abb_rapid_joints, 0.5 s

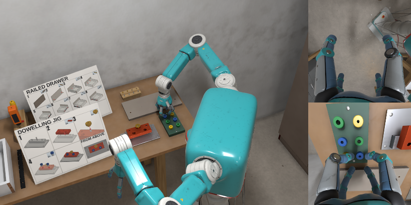R joints 81 73 -88 126 87 -72 78, 366 -269 76, 0 0 -100, 99 -14 0, 38, tips 0 -26 123, 25 0 123, 0 25 123, -25 0 123. L joints 147 100 -118 120 -56 99 -46, 310 371 347, 0 0 -100, 0 -100 0, 126, tips 0 73 123, 73 0 123, 0 -73 123, -73 0 123. Torso joints 433. Base. Camera -104 1069 1560, 26 -66 -70, -94 -32 -5
T_ROB_R: MoveAbsJ [80.7,72.6,-88.0,126.1,86.7,-71.6,78.2], vmax, fine, tool0;
T_ROB_R: g_MoveTo 37.5;
T_ROB_R: Set_thumb [0.0,-25.8,122.9];
T_ROB_R: Set_index [25.3,0.0,122.9];
T_ROB_R: Set_middle [0.0,25.1,122.8];
T_ROB_R: Set_ring [-25.4,0.0,122.6];
T_ROB_L: MoveAbsJ [147.3,99.6,-117.7,120.4,-56.2,98.6,-46.2], vmax, fine, tool0;
T_ROB_L: g_MoveTo 126.1;
T_ROB_L: Set_thumb [0.0,72.7,123.1];
T_ROB_L: Set_index [72.8,0.0,123.1];
T_ROB_L: Set_middle [0.0,-72.8,123.1];
T_ROB_L: Set_ring [-72.8,0.0,123.1];
Set_torso [433.3];
Set_base [0.0,0.0,0.0];

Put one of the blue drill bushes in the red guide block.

T_ROB_R: MoveAbsJ [79.6,71.8,-88.6,125.4,85.2,-70.9,75.9], vmax, fine, tool0;
T_ROB_R: g_MoveTo 37.9;
T_ROB_R: Set_thumb [0.0,-25.0,122.7];
T_ROB_R: Set_index [25.6,0.0,122.7];
T_ROB_R: Set_middle [0.0,25.3,122.6];
T_ROB_R: Set_ring [-25.6,0.0,122.4];
Set_base [-0.1,0.0,0.0];
